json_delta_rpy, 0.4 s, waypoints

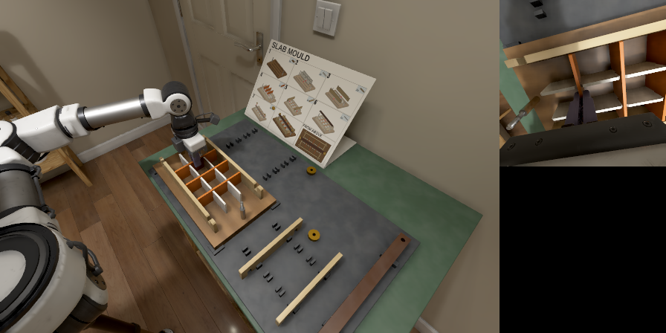R 585 266 70, 0 0 -100, 1 -100 0, 4. Base. Camera 412 -240 596, 40 53 -74, 77 -64 -4

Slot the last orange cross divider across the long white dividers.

{"arm": {"position": {"x": 0.1, "y": 0.1, "z": -1.0}, "grip": 0.23}}
